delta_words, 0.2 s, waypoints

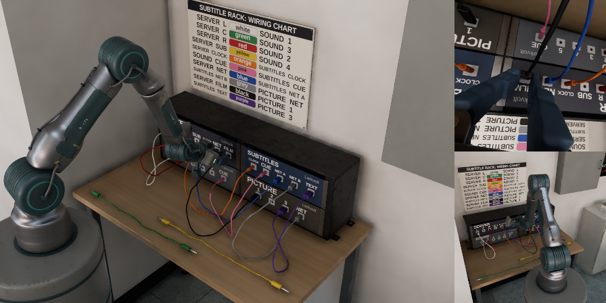R -35 990 1595, 48 54 69, -76 -13 63, 20. Base. Camera 1170, 0 52 85, 100 1 0

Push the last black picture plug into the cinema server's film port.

R away 2 tipnear 1 tipright 1 close 8
